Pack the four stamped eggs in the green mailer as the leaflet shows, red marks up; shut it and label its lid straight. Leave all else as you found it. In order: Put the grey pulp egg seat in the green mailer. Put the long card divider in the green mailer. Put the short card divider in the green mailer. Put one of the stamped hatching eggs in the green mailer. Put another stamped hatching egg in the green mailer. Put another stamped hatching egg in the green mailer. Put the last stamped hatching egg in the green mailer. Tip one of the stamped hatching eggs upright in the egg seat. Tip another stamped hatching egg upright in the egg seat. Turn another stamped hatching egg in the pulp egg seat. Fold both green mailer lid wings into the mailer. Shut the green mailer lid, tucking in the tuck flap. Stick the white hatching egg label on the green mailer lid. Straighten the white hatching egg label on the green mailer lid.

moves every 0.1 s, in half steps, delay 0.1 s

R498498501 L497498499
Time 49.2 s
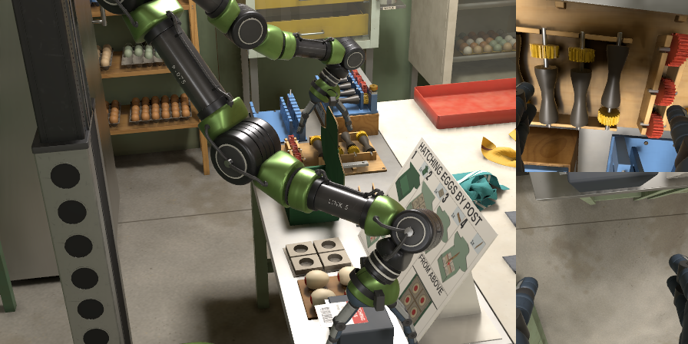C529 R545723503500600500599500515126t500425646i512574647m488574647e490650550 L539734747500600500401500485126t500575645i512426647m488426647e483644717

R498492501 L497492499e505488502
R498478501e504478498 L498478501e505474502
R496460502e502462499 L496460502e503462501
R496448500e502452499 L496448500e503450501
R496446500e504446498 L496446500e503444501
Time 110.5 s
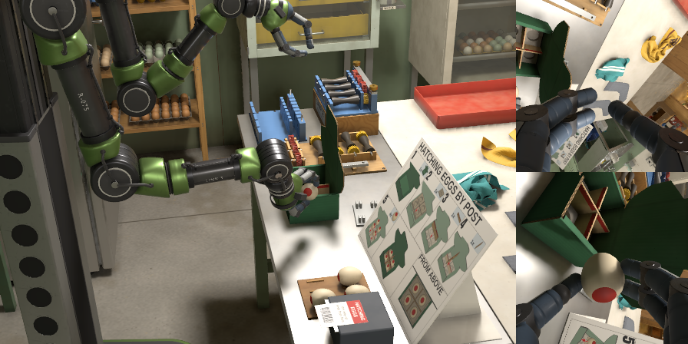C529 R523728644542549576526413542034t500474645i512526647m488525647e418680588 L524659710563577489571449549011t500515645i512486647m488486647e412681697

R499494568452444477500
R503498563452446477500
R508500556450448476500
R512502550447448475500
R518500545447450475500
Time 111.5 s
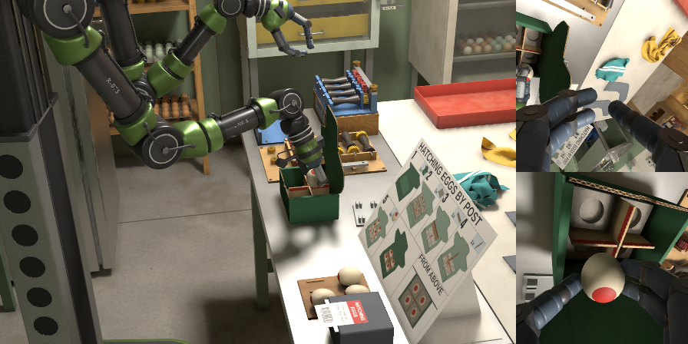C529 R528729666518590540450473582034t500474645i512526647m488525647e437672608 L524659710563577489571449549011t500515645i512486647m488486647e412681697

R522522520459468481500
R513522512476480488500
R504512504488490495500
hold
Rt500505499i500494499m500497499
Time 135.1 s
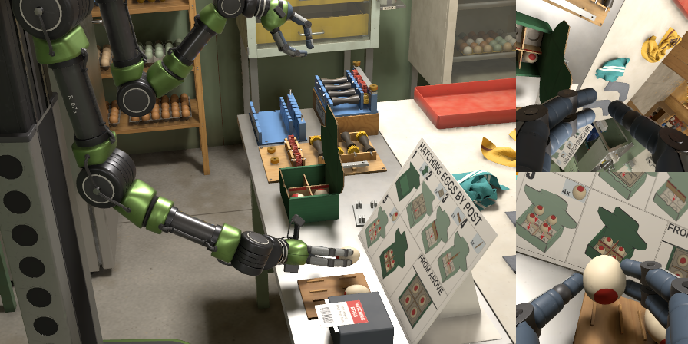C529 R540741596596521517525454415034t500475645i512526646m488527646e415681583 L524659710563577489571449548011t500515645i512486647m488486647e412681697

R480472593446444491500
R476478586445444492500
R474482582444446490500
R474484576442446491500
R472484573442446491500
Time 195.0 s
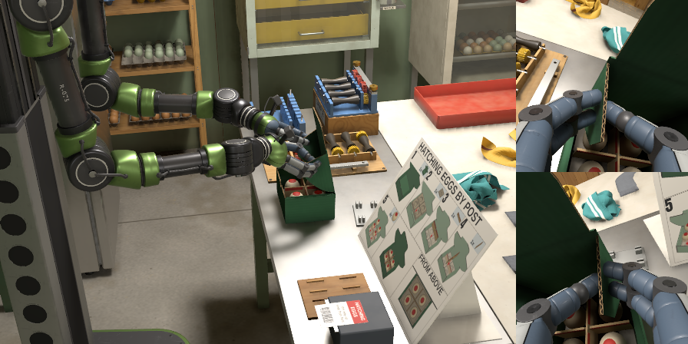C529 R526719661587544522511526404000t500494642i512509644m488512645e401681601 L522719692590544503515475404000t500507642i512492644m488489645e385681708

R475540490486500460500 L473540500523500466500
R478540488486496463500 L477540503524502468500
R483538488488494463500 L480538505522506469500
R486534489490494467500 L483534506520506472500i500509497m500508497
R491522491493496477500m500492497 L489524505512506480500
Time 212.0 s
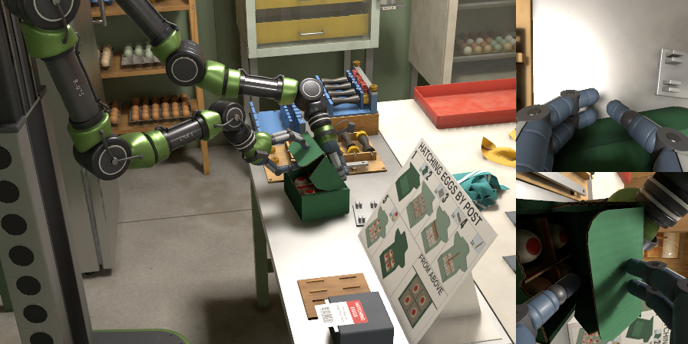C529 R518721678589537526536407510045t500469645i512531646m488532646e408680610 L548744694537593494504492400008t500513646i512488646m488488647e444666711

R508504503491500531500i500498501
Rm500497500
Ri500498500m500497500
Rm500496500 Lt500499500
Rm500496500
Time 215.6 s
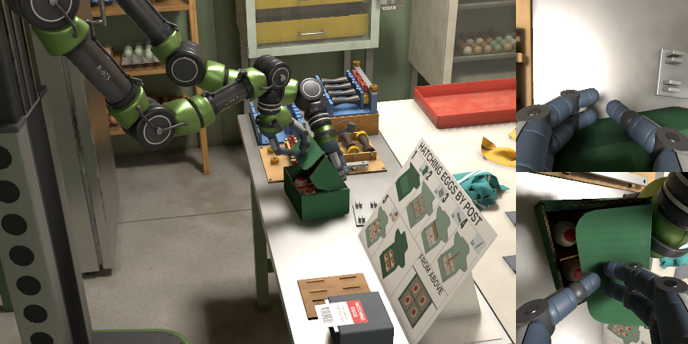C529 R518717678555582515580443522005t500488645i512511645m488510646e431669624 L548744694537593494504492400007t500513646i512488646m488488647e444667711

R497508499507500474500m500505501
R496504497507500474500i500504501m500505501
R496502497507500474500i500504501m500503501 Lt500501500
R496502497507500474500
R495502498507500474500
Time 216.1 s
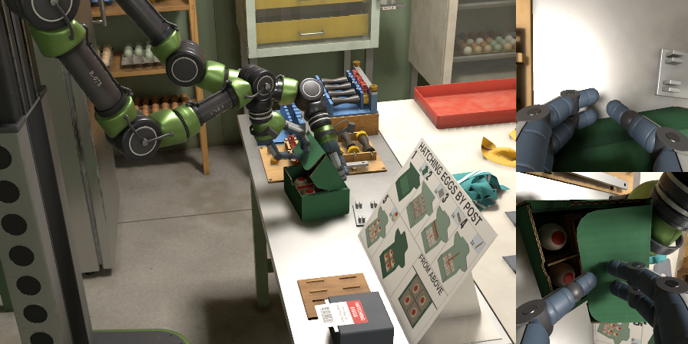C529 R518718678569570519568429519011t500486646i512514647m488515647e423674620 L548744694537593494504492400008t500513646i512488646m488488647e444666711

R494500496507500474500m500501500
R492500497507500474500i500499500m500499500
R492500497507500474500i500498499m500498499
R495500498508500476500 Lt500499500
R496500497505500484500
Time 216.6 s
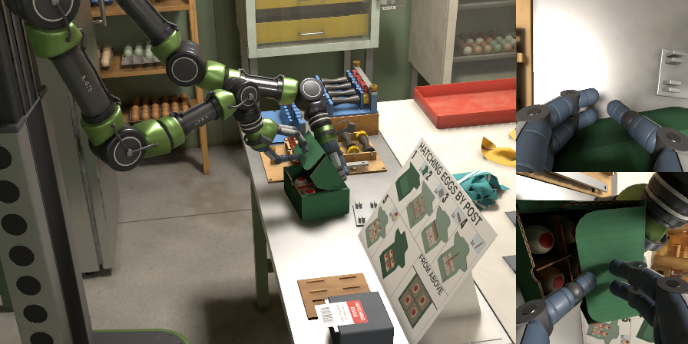C529 R517718678581555522553416515011t500486646i512515647m488514647e415677615 L548744694537593494504492400008t500514646i512488646m488488647e444666711

hold
R497498499501500497500
Rt500499500
hold
R499498498t500496500i500503500m500503500
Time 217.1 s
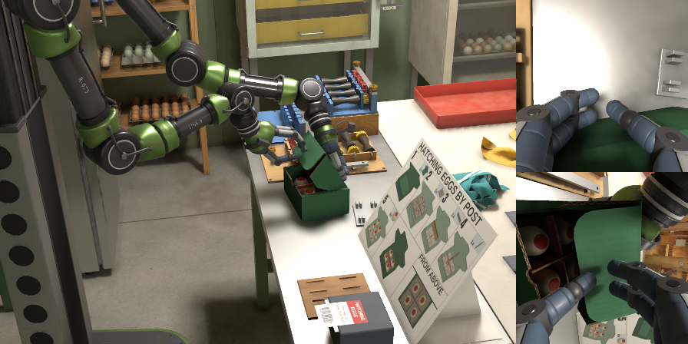C529 R517718678584550523548413513011t500486645i512514647m488514646e412678613 L548744694537593494504492400007t500513646i512488646m488488647e444666711

R503496496501500497500t500495500
R505492493t500493500i500504500m500504500
R509490491500500496500t500493500i500504500m500504500
R510488488501500497500t500492500i500504500m500505500
R511488490500500500500t500492500i500505500m500505500
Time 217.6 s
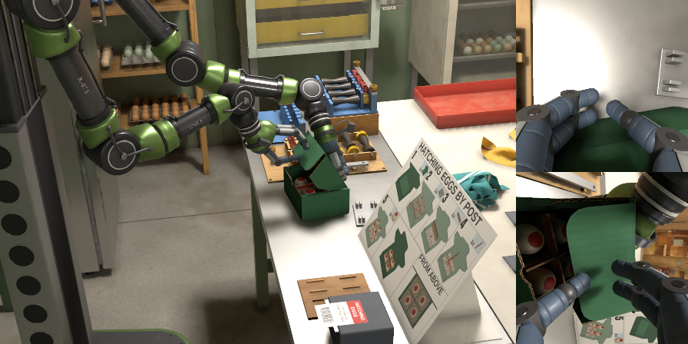C529 R518717677584549523547413513022t500479645i512518646m488518646e412678613 L548744694537593494504492400007t500513646i512488646m488488647e444666711

R512488489499500503500t500492500i500505500m500505500
R512486489498500505500t500492500i500505500m500505500
R512486489498500505500t500492500i500506500m500506500
R512486492499500507500t500493501i500505500m500505500 Lt500500499
R512488492498500510500t500493501i500506500m500506500
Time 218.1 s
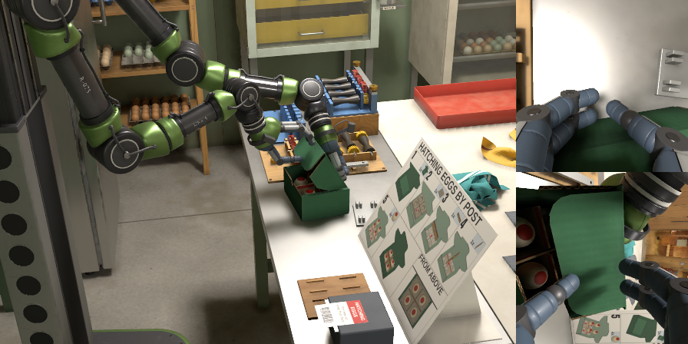C529 R521714675583551523549414514041t500467645i512526647m488526647e414678613 L548744694537593494504492400007t500513646i512488646m488488647e444666711

R513490491496500513500
R515492490494500519500t500495500i500505500m500505500 Lt500501500
R516492492492500524500t500497500
R514494493492502529500t500499500 Lt500501501
R512498496490500534500t500501500
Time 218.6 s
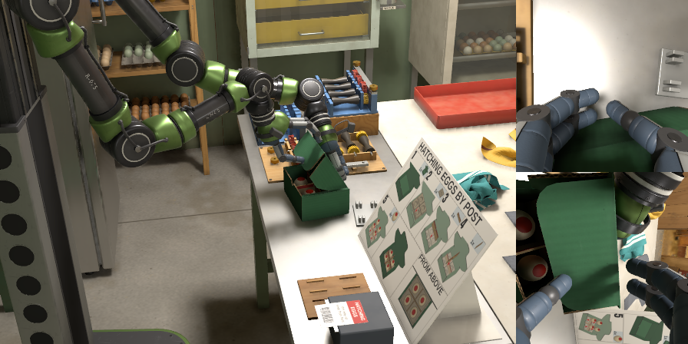C529 R524713674575563520560422517055t500461645i512532647m488532647e420676616 L548744694537593494504492400007t500513645i512488646m488488647e444666711

R511502499491500536500t500503500i500499500m500499500
R504508500491500531500t500505500
R496514497494500523500t500505500i500497500m500497500
R488518499498500510500t500505500
R484524499501500497500t500502500
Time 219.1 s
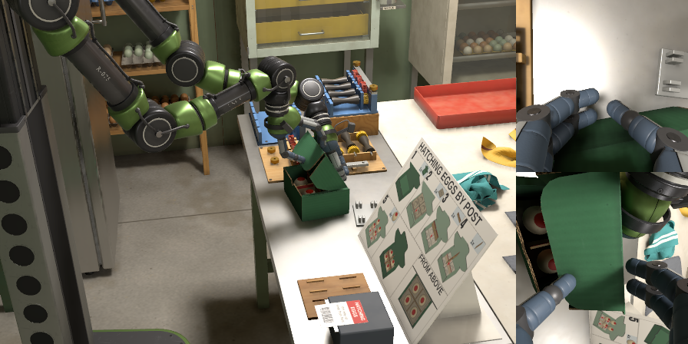C529 R525715673559579516576439521048t500466645i512531647m488531647e432670622 L548744694537593494504491400008t500514646i512488646m488488647e444666711

R479528504503500487500t500510498i500492499m500492499 L496498497502500499500
R477534507504500482500t500519495i500485497m500485497
R479536511507500478500t500525491i500480494m500480494
R479536513506500477500t500516495i500486496m500486496 Lt500499500
R481532516506500477500t500509498i500490498m500490498
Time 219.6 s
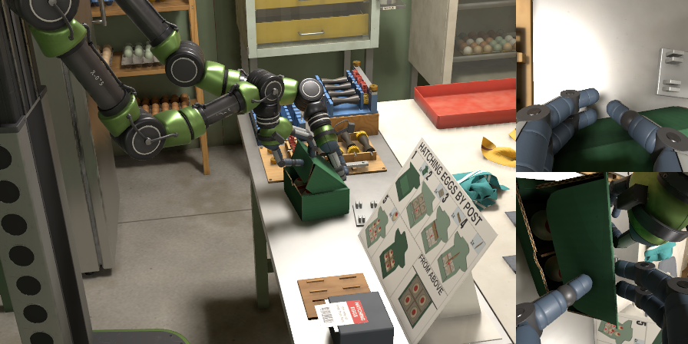C529 R521721675567572518570431519016t500485640i512517644m488517644e426673620 L548744694538593494504492400008t500513645i512488646m488488647e444667710

R481528516506500477500t500500503i500496501m500496501
R485522510505500479500t500498503i500499502m500500502 Lt500501500
R485518505505498484500t500497503i500501502m500501502
R488516499t500496502i500501501m500502501 Lt500502501
R490514498t500496501i500501500m500502500
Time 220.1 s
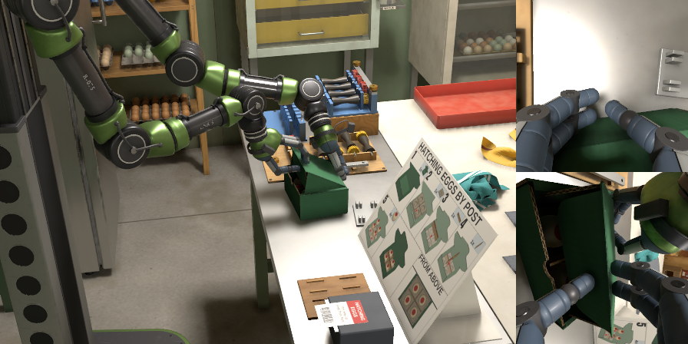C529 R518726677576561520559421516016t500483643i512517646m488516646e417677616 L548744694538593494504492400007t500512645i512488646m488488647e444666710

R490512498t500496501i500501500m500502500 Lt500502501
R492512497501500502500i500501500
R492510497500500504500t500498501m500501501
R492508497498500505500t500498501m500501501
Ri500499500
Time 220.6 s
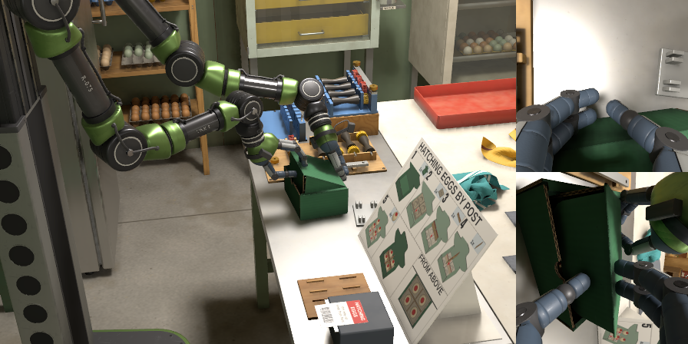C529 R516729677576561521559421516024t500479644i512520646m488520646e416677615 L548744694537593494504492400008t500513646i512488646m488488647e444666710

Ri500499500
Rt500498501
hold
Lt500502499
R497502499499502503500
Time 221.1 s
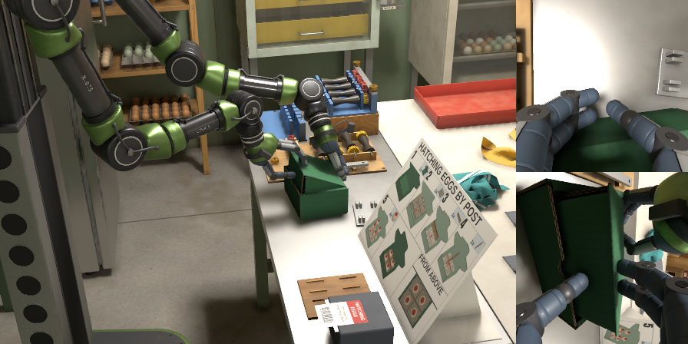C529 R516729677575562521560422516027t500477645i512522647m488522647e416677615 L548744694537593494504492400008t500513646i512488646m488488647e444666710

R494506505496504511500
R488510511494508519500
R482518509494506523500 Li500501500m500501499
R479524504495504525500 Lt500496498i500504498m500504498
R479534499494500523500t500495500i500502499m500502499 Lt500491497i500508497m500508497
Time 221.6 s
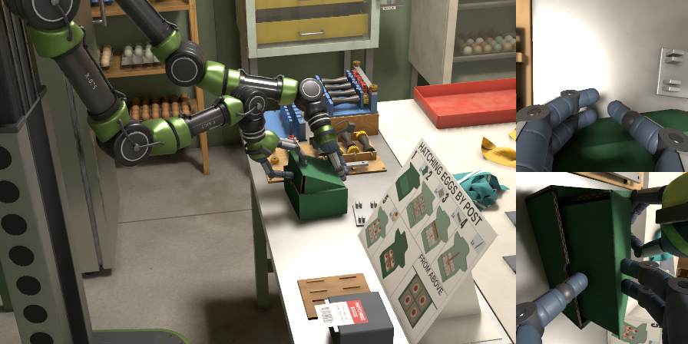C529 R515730678570569516567428516032t500477646i512526648m488527648e419676618 L548744694537593494504492400008t500514645i512489646m488489646e444666710

R480542497495500521500m500499498 Lt500487495i500511496m500511496
R483548497496498518500i500495498 Lt500489495
R485550496495498516500i500489498m500489498 Lt500495498i500503499m500504498
R487552496494498514500i500483498m500483498 Lt500500501i500499500m500501500
R488554495i500478498m500477498 Lt500502502i500497501m500498501
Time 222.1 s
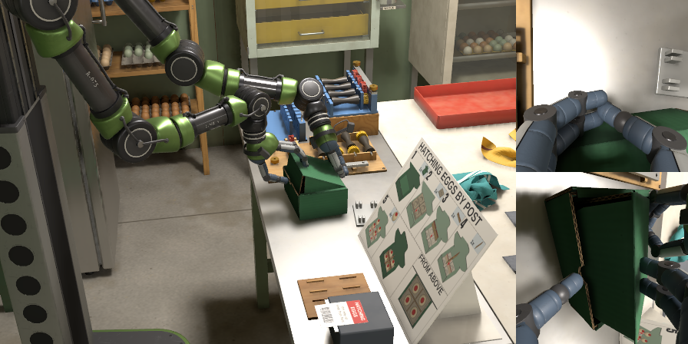C529 R512733678565575515573434516054t500472646i512544646m488544646e421674619 L548744693538592494504492400000t500504641i512496644m488495644e444666710

R488556495i500473498m500472498 Lt500503502i500496501m500497501
R490558494i500469498m500468498 Lt500504502i500496501m500497501
R490556494495498516500i500465497m500465497 Lt500504502i500497501m500497501
Ri500462496m500461496 Lt500504501i500497501m500497501
R503502501500500500500i500458494m500457494 L503504501500500500500t500503501
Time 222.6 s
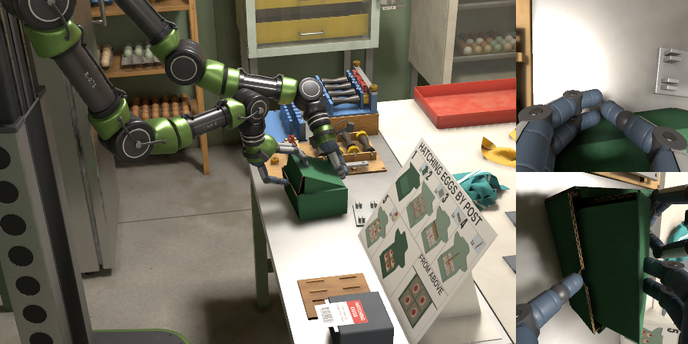C529 R512734678566573516571432515057t500472646i512546646m488546646e421675619 L547744693538592494504492400000t500508644i512491645m488492645e445666710

Ri500455493m500455493
Ri500457491m500456491
R490520498i500463489m500462489
Rm500466489 L498494501
Rt500504500 Lt500503501i500498501m500498501
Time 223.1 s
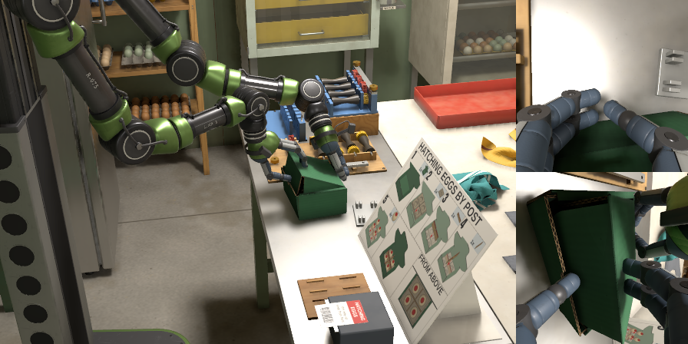C529 R515731679570570516569429514041t500468646i512526647m488527647e420675619 L548744693538592494504492400003t500510644i512490646m488490646e445666710

Rt500505499
Rm500470489
Rt500506499i500472490m500471489
R487530496494498514500t500507499i500473490
R487526493490498525500m500472489
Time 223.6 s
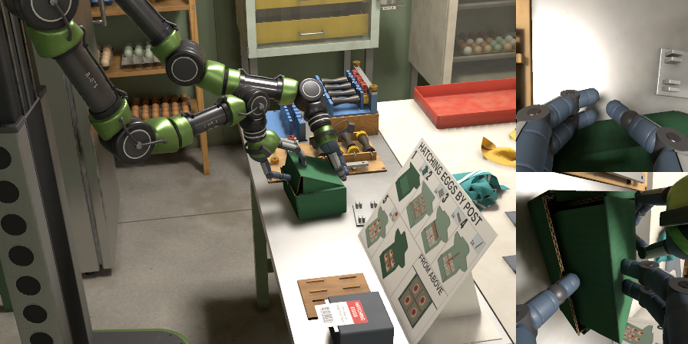C529 R515731679569570516569429514039t500469646i512525647m488525647e420675619 L548744693538592494504492400007t500513645i512488646m488488647e444666710

R487522491486496534500t500505499i500476491m500475490
R484522490486496539500i500478491m500476491
R482526491489498535500t500499499i500483493m500481492
R479532490491500527500t500497500i500485494m500483494
R477536489t500495500i500486495m500485494
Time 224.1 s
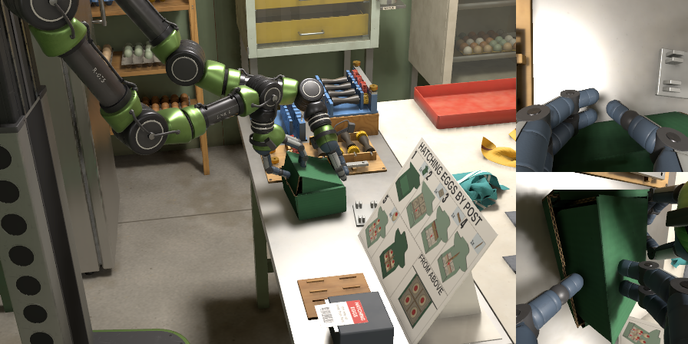C529 R514730678556582513580443518035t500472645i512524645m488524645e427671623 L548744694538592494504492400008t500513645i512488646m488488647e444666710

R477536489t500494501i500488497m500486496
R477534489i500487497m500486497
Ri500486497m500485496
Rt500499500i500486498m500484497
Rm500484497
